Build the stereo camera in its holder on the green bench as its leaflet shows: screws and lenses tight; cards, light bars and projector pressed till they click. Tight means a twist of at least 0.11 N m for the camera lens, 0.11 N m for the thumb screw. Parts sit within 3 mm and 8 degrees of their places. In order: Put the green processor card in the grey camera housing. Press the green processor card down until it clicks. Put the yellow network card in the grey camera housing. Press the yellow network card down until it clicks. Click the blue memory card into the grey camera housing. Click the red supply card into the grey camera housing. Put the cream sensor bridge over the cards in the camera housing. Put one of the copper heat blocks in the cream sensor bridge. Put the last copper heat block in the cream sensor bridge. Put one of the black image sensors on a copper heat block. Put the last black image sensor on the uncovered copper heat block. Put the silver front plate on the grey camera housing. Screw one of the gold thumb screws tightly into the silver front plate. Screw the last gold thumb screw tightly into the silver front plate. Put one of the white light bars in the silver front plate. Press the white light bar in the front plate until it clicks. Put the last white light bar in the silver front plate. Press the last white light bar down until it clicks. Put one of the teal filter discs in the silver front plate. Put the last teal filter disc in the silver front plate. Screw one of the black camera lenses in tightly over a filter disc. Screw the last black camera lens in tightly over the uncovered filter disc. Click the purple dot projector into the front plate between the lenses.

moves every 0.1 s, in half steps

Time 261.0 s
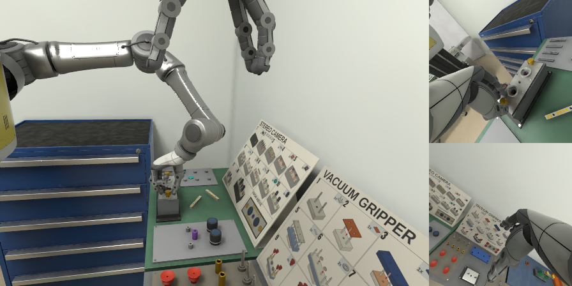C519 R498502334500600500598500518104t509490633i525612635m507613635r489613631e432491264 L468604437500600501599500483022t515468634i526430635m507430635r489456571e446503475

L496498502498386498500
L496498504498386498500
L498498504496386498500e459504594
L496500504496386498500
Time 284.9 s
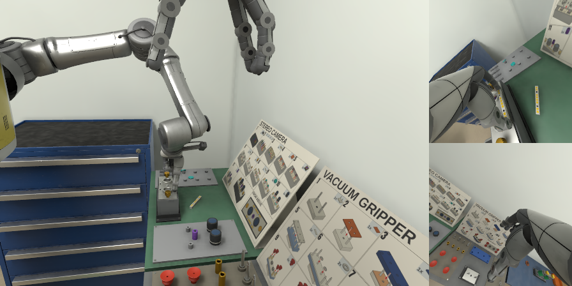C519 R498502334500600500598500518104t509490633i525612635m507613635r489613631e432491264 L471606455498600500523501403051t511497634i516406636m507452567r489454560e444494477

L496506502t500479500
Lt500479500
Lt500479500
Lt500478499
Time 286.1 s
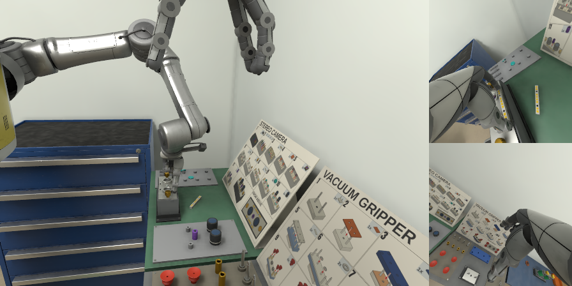C519 R498502334500600500598500518104t509490633i525612635m507613635r489613631e432491264 L471607456498600500523501403055t510500634i516405635m507452567r489454560e444494477

Lt500500501i500499500
Lt500502500i500497500
Lt499504500i500493500m500501504r500501503
Lm500501506r500502506
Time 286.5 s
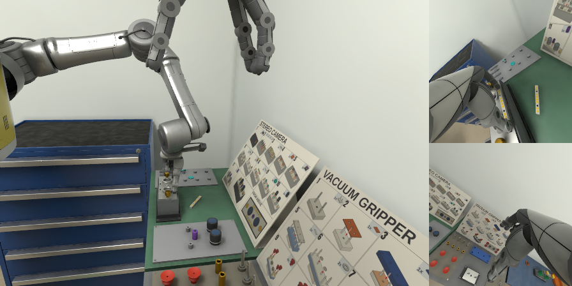C519 R498502334500600500598500518104t509490633i525612635m507613635r489613631e432491264 L471607456498600500523500403060t510503634i516400636m507453570r489455562e444494477

Lt500501500i500496500m500500507r500503507
Lt500498500m500500507r500501506
L498494500i500499500m500500506r500500505
L498488500
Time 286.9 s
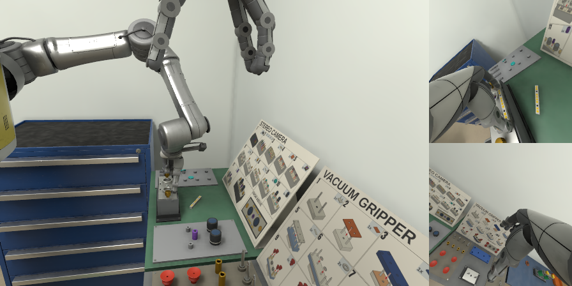C519 R498502334500600500598500518104t509490633i525612635m507613635r489613631e432491264 L471606455498600500523500403060t510501634i516397636m507453579r489456570e444494477

L498484502m500500502r500500502
L498484502t500499500i500501500
L496488500500500498500t501495500i500505500m500500501
L496492498500500496500t501492500i500508500
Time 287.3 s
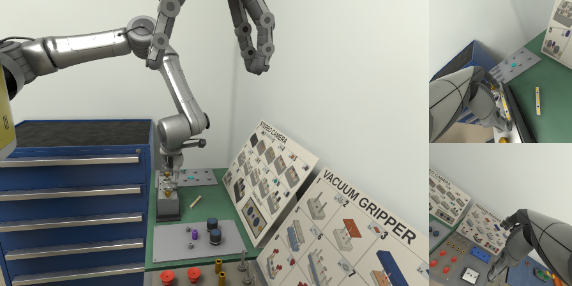C519 R498502334500600500598500518104t509490633i525612635m507613635r489613631e432491264 L470604455499600500523500403057t510499634i516399636m507453580r489456571e443492478

L496496498t502490497i500510496
Lt502490494i500510493
Lt502493494i500505495
L498500502t501496495i500504495
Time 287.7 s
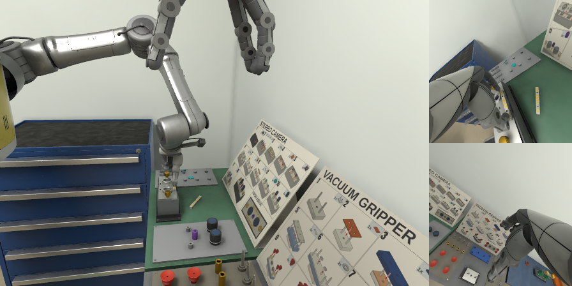C519 R498502334500600500598500518104t509490633i525612635m507613635r489613631e432491264 L470604455500600500523500403037t513486628i516412629m507453580r489456571e443492477

L498502502t501497496
Lt500493500i500508499m500500499r500500499
L498504500t500501500i500501499m500501500r500500501
L498504500t500499500i500501500m500501500
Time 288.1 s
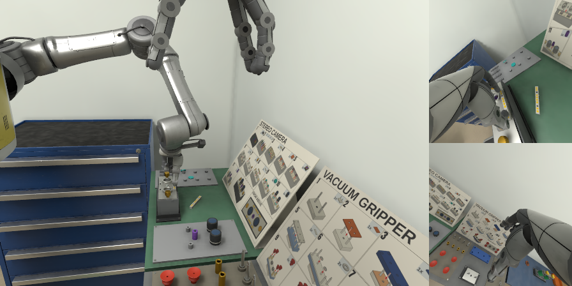C519 R498502334500600500598500518104t509490633i525612635m507613635r489613631e432491264 L470605455500600500523500403032t514483626i516417627m507453580r489456571e443492477

L496506502t500493499i501507498m500500498r500500498
L496506502t500500499i500499499m500499500r500501500
L498508502t500499499i500501499r500500499
L498508502t499504499i499495500r500500501
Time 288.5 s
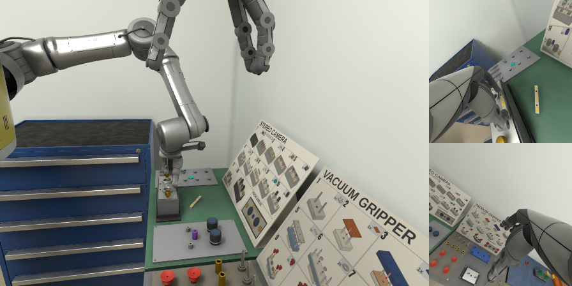C519 R498502334500600500598500518104t509490633i525612635m507613635r489613631e432491264 L470606455500600500523500403029t514481625i517418626m507453580r489457570e444494477

L498508502t500502499
L496510502
L496512502i500498500
L496516502t500501500
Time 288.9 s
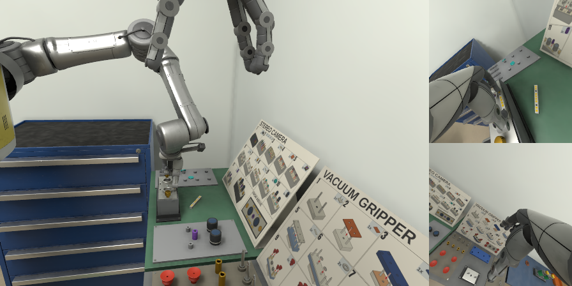C519 R497502334500600500598500518104t509490633i525612635m507613635r489613631e432491264 L470607455500600500523500403031t514482624i516417624m507453580r489457571e444495477

L496520502i500498501
L496522502i500498501
Li500497502
Lt500501502
hold
Li500496503
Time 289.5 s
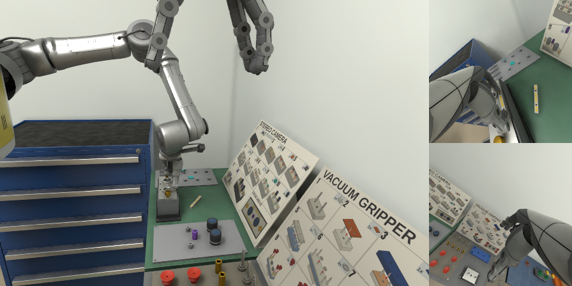C519 R497502334500600500598500518104t509490633i525612635m507613635r489613631e432491264 L470608455501600500523500403032t514483623i517417624m507453580r489457571e444495477

L498516502t499502503
L498502502498498502500i499496504
L498488502498492502500
L502480504500470500500i499496502e498498504
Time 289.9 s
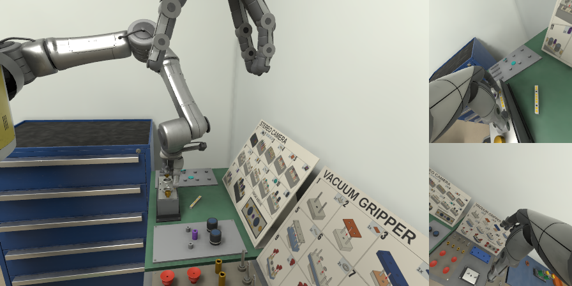C519 R498503334500600500598500518104t509490633i525612635m507613635r489613631e432492264 L471606455500600500528500404035t514484626i516413628m507453580r489457571e444495477

L506476504500448500500t500502502i500495503e500506504
L508478504500438500500t499505504i501496504
L510484504500436500500t498508507i501495506
L514488505500436500500t498509506i500493505
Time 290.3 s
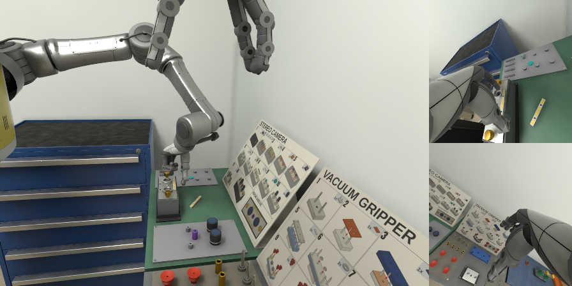C519 R497502334500600500598500518104t509490633i525612635m507613635r489613631e432491264 L473602455500600501567500426045t512491632i516407633m507453580r489457571e444497479

L514492505500436500500t498509503i500491503
L514492505500436500500t498510501i500490501
L514494503498438500500
L514494503498438500500
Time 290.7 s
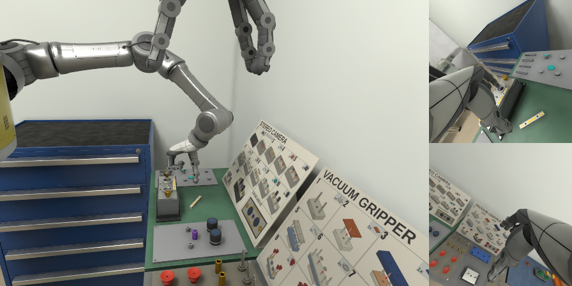C519 R498502334500600500598500518104t509490633i525612635m507613635r489613631e432491264 L477601456499600501591501460061t510502634i516396635m507453580r489457571e444503483

L512494506500438500500t500501500
L512494506500438500500
L512496506498436500500
L514498505498436500500e491522524
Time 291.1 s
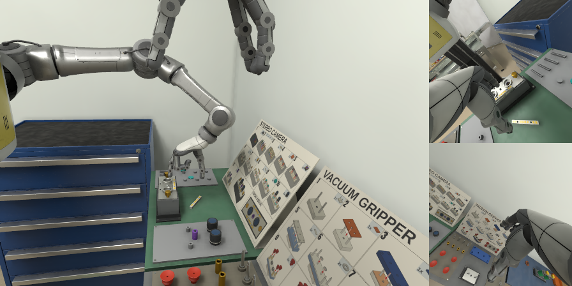C519 R498502334500600500598500518104t509490633i525612635m507613635r489613631e432491264 L480600456499600500600501506062t510503634i516395635m507453580r489457571e442508489

L514498505500438500500
L514498505500438498500
L514500505498436498500
L512502506498436498500
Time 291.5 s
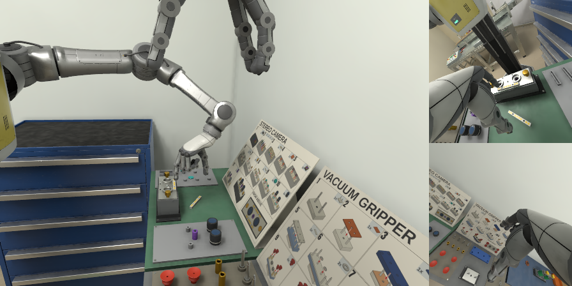C519 R498502334500600500598500518104t509490633i525612635m507613635r489613631e432492264 L484600457498600500586501550062t510503634i516395635m507453580r489457571e439511496

L512506506498436500500
L512510504498438500500
L510516504498438498500
L504520502498442498500
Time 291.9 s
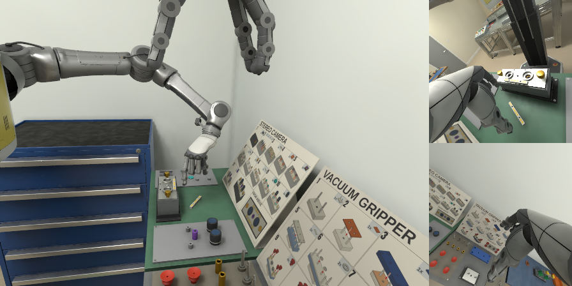C519 R498502334500600500598500518104t509490633i525612635m507613635r489613631e432492264 L487603458498600499549502587062t510503634i516395635m507453580r489457571e434513504

L500526502498452498500
L498544502500472498500e494524510
L498560500500490498500
L496562498
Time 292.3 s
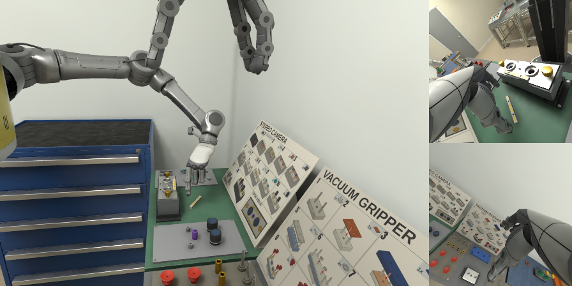C519 R497502334500600500598500518104t509490633i525612635m507613635r489613631e432492264 L488613458498600498533502594062t510503634i516395635m507453580r489457571e432518508

L496552498
L496532500
L496512500
hold
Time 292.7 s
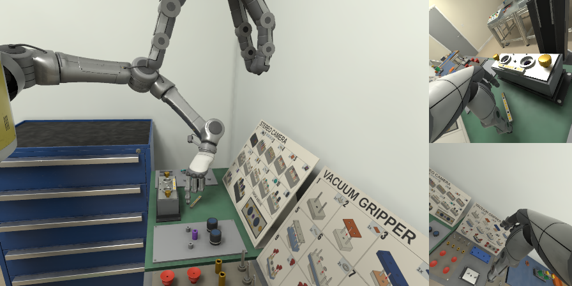C519 R498502334500600500598500518104t509490633i525612635m507613635r489613631e432492264 L487619458499600498534502594062t510503634i516395635m507453580r489457571e432523507

L498498500
hold
hold
hold
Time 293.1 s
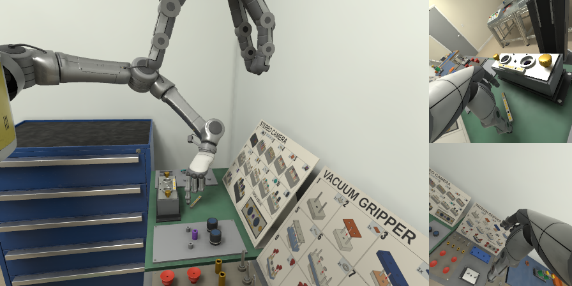C519 R498502334500600500598500518104t509490633i525612635m507613635r489613631e432492264 L488619458499600498534502594062t510503634i516395635m507453580r489457571e432524507

hold
L498512502t500499500i500503500
L498528502
L498532500t500492501i500509501m500500499r500500499
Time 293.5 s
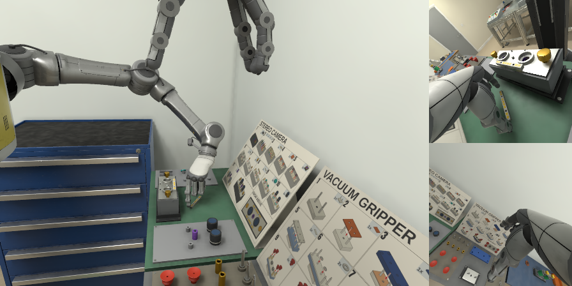C519 R497502334500600500598500518104t509490633i525612635m507613635r489613631e432492264 L488623458499600498534502594060t510502634i516398635m507453580r489457571e433526506

L498524502t500498500i500501500m500501500r500500501
L496512500500500498500
Lm500500501r500500501
L498504502t500499500i500504500
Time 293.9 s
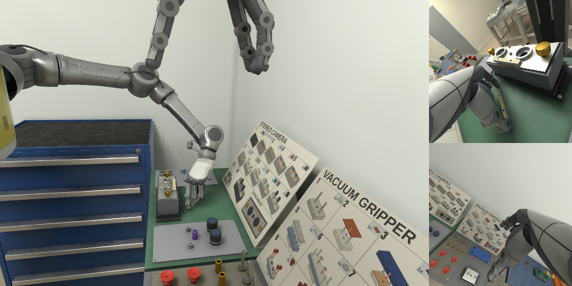C519 R497502334500600500598500518104t509490633i525612635m507613635r489613631e432492264 L488625458500600499534501594056t510499634i516399635m507453580r489457572e433528505

Lt501496500i500506500
Li500506500
Lt501496500i500506497
Li500505500m500500499r500500499
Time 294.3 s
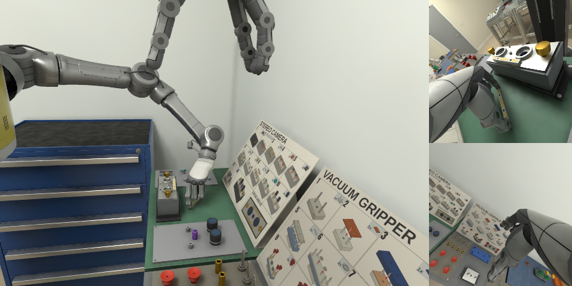C519 R497502334500600500598500518104t509490633i525612635m507613635r489613631e432492264 L488625458500600499533501594053t511498634i516405634m507453581r489457572e433528505

Lt500488501i500511501m500500497r500500497
Lt501480500i501518501m500500496r500500497
Lt501479500r500500497
L496502500t501478500i502519499m500500497r500500497
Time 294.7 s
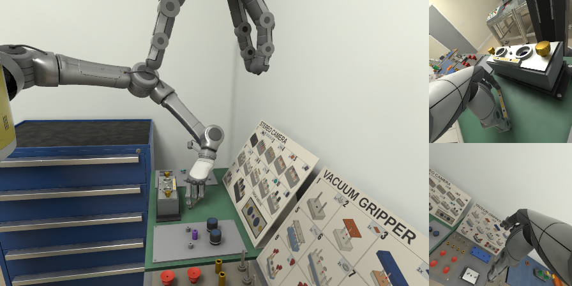C519 R497502334500600500598500518104t509490633i525612635m507613635r489613631e432492264 L488625458500600499533501594051t511497634i516407635m507453576r489457568e433528505

Lt501479500m500500497r500500497
Lt501479500m500500497r500500497
Lt501479500m500500497r500499497
Lt501479500m500500497r500499497
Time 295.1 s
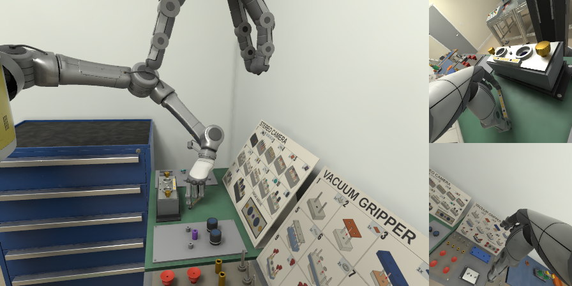C519 R497502334500600500598500518104t509490633i525612635m507613635r489613631e432492264 L488625458500600499533501594051t511498634i517407635m507453572r489456564e433528505

L496490500498498500500t501479500m500500497r500499497
L494470500498494500500t501479500m500500497
L490448500498488500500t501478500m500499497r500499498
L484436499500482500500t501478500
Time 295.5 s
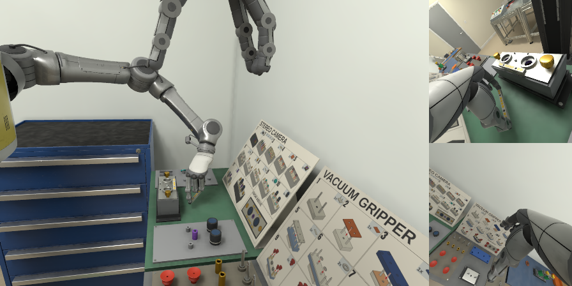C519 R498503334500600500598500518104t509490633i525612635m507613635r489613631e432492264 L487618458500600498527502596051t511497634i517407635m507452568r489455561e431523509

L478434497500480500500t501478500r500498499
L472440497498478500500t501479500
L466448495498478500500t501479500
L458454494500478502500t501479500i500519499
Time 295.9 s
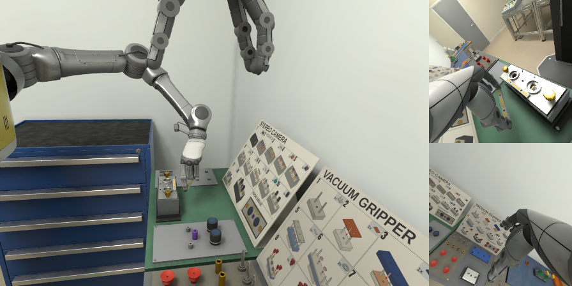C519 R497502334500600500598500518104t509490633i525612635m507613635r489613631e432492264 L481606456501600499511501599051t511497634i517407635m507452568r489453560e424512517

L452460492500476502500t501478500
L446464490500476500500t501478499
L438470488500474500500t501479499e461460529
L429474487498474500500t501479499e459458528
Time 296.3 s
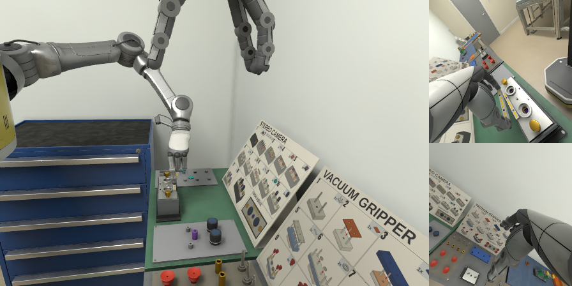C519 R498502334500600500598500518104t509490633i525612635m507613635r489613631e432491264 L469599454501600499492501600051t511496634i516406635m507452568r489453560e416502524

L432484488498476500500t501480500e465470521
L440500490500480500500t501480500e473486517
L458516494500486502500t501479500
L476530495498490502500t501479500
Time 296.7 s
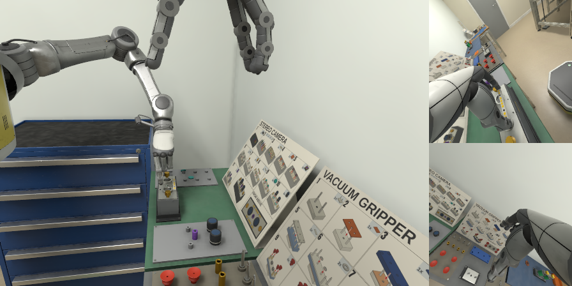C519 R497502334500600500598500518104t509490633i525612635m507613635r489613631e432492264 L458600452501600499479501598051t511496634i516406635m507452568r489453560e410497528

L488530498t501479499
L492518500500498500500t501479499
L496504500t501479499
Lt501480500
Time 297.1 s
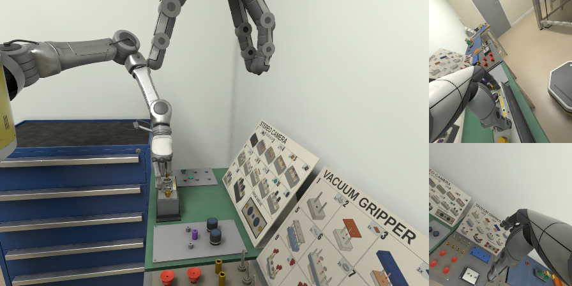C519 R498502334500600500598500518104t509490633i525612635m507613635r489613631e432492264 L458604452500600499477501597051t511496634i516406635m507452568r489453560e410500528

Lt501480500
L498500500t501480500
Lt501479500
Lt501479500
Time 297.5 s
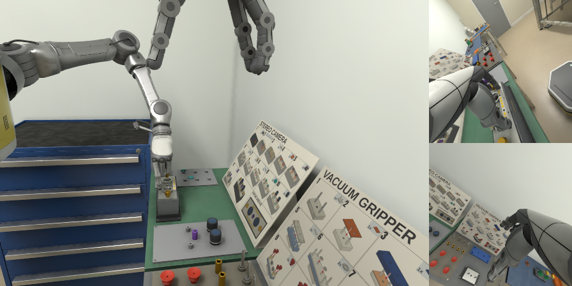C519 R498502334500600500598500518104t509490633i525612635m507613635r489613631e432492264 L458604452500600499477501597051t511496634i516406635m507452568r489453560e410500528

Lt501479499
Lt501479499
Lt501479499
L498498500t500480500
Lt500480500
Lt500479500
Lt500479499
Lt500479499
Lt500479499
L500502500t500479500
L500506500500500502500t500479500
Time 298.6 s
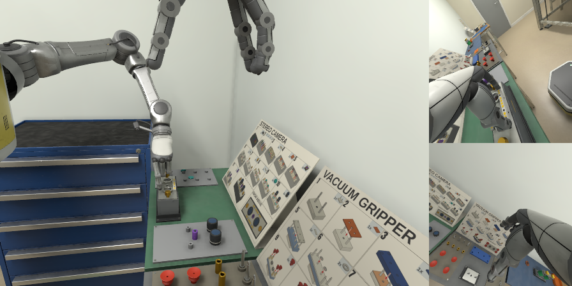C519 R497502334500600500598500518104t509490633i525612635m507613635r489613631e432492264 L458604452500600499477501597051t511496634i516406635m507452568r489453560e410500528

L498506500t500479500
L498504500t500479499
L498506500t500479499
L498508500t500479499
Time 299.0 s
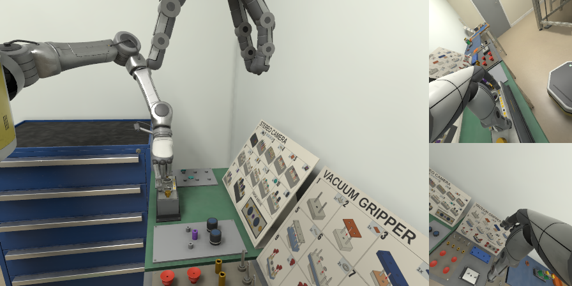C519 R498502334500600500598500518104t509490633i525612635m507613635r489613631e432492264 L458606452499600499477501597051t511496634i516406635m507452568r489453560e411502528

L498506500t500479499
L498504500t500479499
Lt500480500
Lt500480500
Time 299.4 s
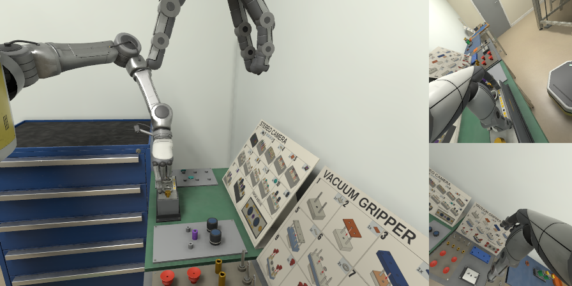C519 R498502334500600500598500518104t509490633i525612635m507613635r489613631e432492264 L458607452499600499477501597051t511496634i516406635m507452568r489453560e411503528

Lt500480500
Lt500479499
Lt500479499
Lt500479499
Lt499484500i501515499
Lt500495500i501505500
Lt500501500i500499500
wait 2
